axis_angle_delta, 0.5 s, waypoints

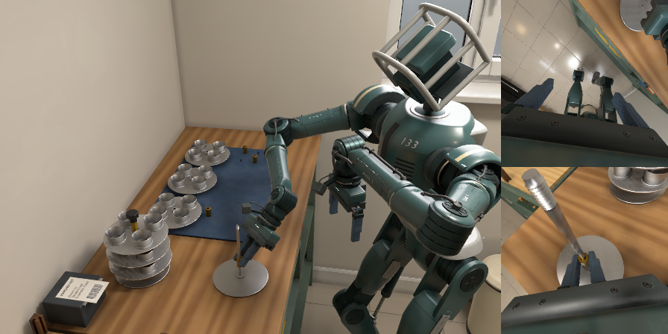R 565 -17 65, 68 18 -71, 26 -97 1, 17. L 329 126 235, 0 0 -100, 0 -100 0, 110. Base. Camera 839 1053 1021, -24 -83 -51, -95 30 -4

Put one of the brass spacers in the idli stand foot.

right position: -0.1 0.0 -3.5; rotation: -0.68 0.00 0.73 0.7; gripper: 2.7
left position: 0.0 0.0 0.0
base: 0.0 0.0 0.0
